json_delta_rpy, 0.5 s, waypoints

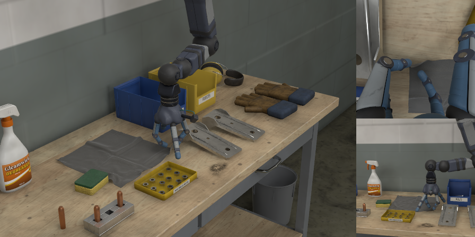R -16 135 929, 0 0 -100, 65 76 0, 24, tips 0 -22 144, 110 0 134, 0 17 143, -111 0 132. Base. Camera -1066 1537 1848, 53 -73 -43, -81 -58 -1

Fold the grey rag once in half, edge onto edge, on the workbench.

{"arm": {"position": {"x": -0.2, "y": -1.6, "z": -13.9}, "rotation": {"roll": 0.0, "pitch": 0.0, "yaw": -1.5}, "grip": 0.24, "thumb": {"thumb_x": 0.0, "thumb_y": -4.0, "thumb_z": 3.0}, "index": {"index_x": 4.6, "index_y": 0.0, "index_z": -4.5}, "middle": {"middle_x": 0.0, "middle_y": 9.0, "middle_z": 4.0}, "ring": {"ring_x": -3.7, "ring_y": 0.0, "ring_z": -3.2}}, "base": {"forward": 0.1, "left": 0.1, "turn_left": 0.0}}
